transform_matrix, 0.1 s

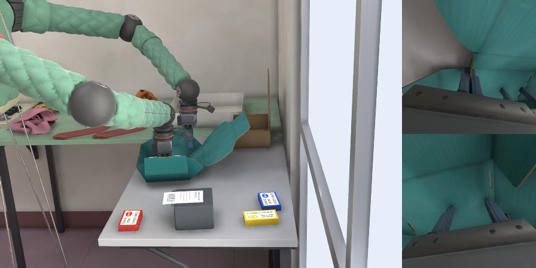R 663 -7 15, 0 0 -100, 7 -100 0, 70. L 742 172 46, -1 -13 -99, -6 -99 13, 2. Base. Camera 861 -1735 736, -4 95 -32, 100 2 -5
right matrix: 0.998 0.069 0.000 0.663 0.069 -0.998 0.000 -0.007 0.000 0.000 -1.000 0.015; gripper: 0.070
left matrix: 0.998 -0.065 -0.007 0.742 -0.065 -0.989 -0.132 0.172 0.002 0.132 -0.991 0.046; gripper: 0.002
base: 0.000 0.000 0.000

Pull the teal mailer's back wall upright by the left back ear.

right matrix: 0.998 0.058 0.004 0.663 0.058 -0.998 -0.004 -0.008 0.004 0.004 -1.000 0.003
left matrix: 0.982 -0.113 0.151 0.733 -0.091 -0.986 -0.142 0.173 0.164 0.126 -0.978 0.046; gripper: 0.000
